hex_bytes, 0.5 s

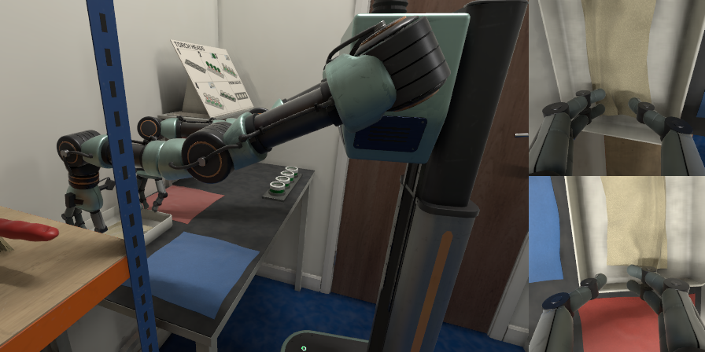R -342 395 791, -7 97 -22, -93 1 37, 26, tips 0 -22 145, 12 21 147, -12 21 147. L -432 395 619, -19 98 8, 90 21 -38, 31, tips 0 24 146, 12 -23 147, -12 -23 147. Base. Camera 1216, 1 34 94, 100 -3 0

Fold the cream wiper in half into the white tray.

8057FE7F5800800800C928008008008008008008008008008008077EF800800800C1D800800800800800800800800800800800800
